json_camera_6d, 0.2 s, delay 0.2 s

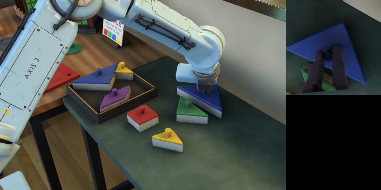R 179 -20 975, 20 47 86, 96 10 -27, 15. Camera 600, -8 -82 -56
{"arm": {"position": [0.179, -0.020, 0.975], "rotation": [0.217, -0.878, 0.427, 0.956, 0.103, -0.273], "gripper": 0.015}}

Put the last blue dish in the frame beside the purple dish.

{"arm": {"position": [0.178, -0.027, 0.970], "rotation": [0.218, -0.878, 0.426, 0.956, 0.104, -0.274], "gripper": 0.000}}
